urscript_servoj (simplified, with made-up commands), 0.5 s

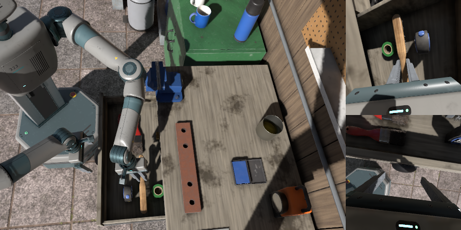R joints 104 31 -116 123 -100 59 -132, 522 -85 45, 14 15 -98, 71 -71 0, 128. L joints 94 5 -107 68 79 -72 20, 778 2 50, 34 9 -94, -68 -67 -31, 21. Torso joints 554. Camera 966 -199 1326, -20 39 -90, 77 64 10
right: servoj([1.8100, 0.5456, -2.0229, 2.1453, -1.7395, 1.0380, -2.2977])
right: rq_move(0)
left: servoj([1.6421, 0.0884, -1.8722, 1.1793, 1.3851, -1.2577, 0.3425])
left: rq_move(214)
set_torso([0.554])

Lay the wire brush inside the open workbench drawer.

right: servoj([1.8121, 0.5475, -2.0222, 2.1478, -1.7390, 1.0389, -2.2963])
left: servoj([1.6223, 0.0858, -1.8871, 1.1744, 1.3718, -1.2323, 0.3520])
left: rq_move(233)
set_torso([0.553])
